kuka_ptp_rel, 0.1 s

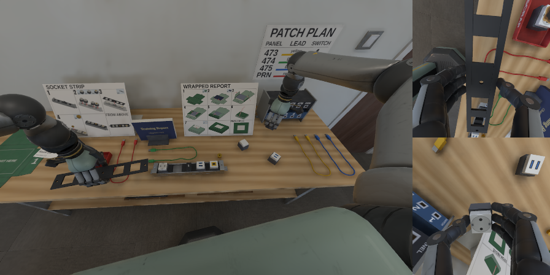R joints 109 51 -126 71 -74 18 -26, 583 -475 908, -1 -1 -100, -70 72 0, 37, tips 0 -28 145, 23 27 146, 0 26 147, -23 26 147. L joints 121 60 -127 118 -75 8 -35, 450 341 919, 0 -1 -100, 100 1 0, 53, tips 0 36 145, 23 -35 147, 0 -34 147, -23 -34 147. Torso joints 704. Base. Head -12 50. Camera 130 -8 1426, 63 -14 -77, -21 -98 1

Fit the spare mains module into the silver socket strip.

R: PTP_REL {A1 0.21, A2 -0.02, A3 0.12, A4 0.53, A5 -0.20, A6 -0.26, A7 0.46}
R: GRIP(21.0)
L: PTP_REL {A1 0.03, A2 0.44, A3 -0.15, A4 -0.14, A5 0.05, A6 -0.06, A7 -0.54}
L: GRIP(37.7)
SET_base({forward 0.2, left -1.0, turn_left 0.00})
